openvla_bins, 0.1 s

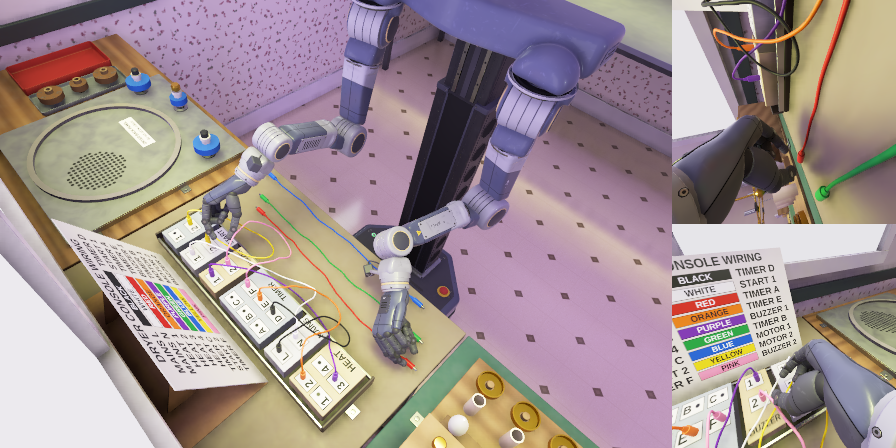R -259 23 997, -3 97 23, -100 -2 -6, 10, tips 15 29 124, 16 64 125, 7 44 74, -10 40 67, -21 39 59. L 151 276 930, 54 83 11, 69 -52 51, 10, tips 15 -29 124, 15 -65 125, 7 -43 74, -10 -40 66, -21 -39 59. Base. Camera 920, 7 -62 -78

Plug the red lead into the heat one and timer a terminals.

126 121 128 135 126 126 27 128 128 128 128 128 128 128 128 128 128 128 128 128 128 128 128 128 128 128 128 128 27 128 128 128 128 128 128 128 128 128 128 128 128 128 128 128 128 128 128
